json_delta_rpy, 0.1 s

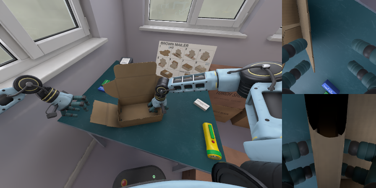R 450 -169 3, 2 1 -100, -2 100 1, 5, tips 19 -11 107, 19 10 106, -19 10 106, -19 -11 106. L 442 245 115, 0 -48 -88, -1 88 -48, 57, tips 19 37 119, 19 -36 119, -19 -36 119, -19 36 119. Base. Head -9 47. Camera 127 -11 534, 67 -11 -73, -16 -99 0

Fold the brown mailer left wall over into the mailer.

{"right": {"grip": 0.00}, "left": {"position": {"x": 0.0, "y": -4.0, "z": -12.5}, "rotation": {"roll": -1.6, "pitch": -0.1, "yaw": 0.4}}}
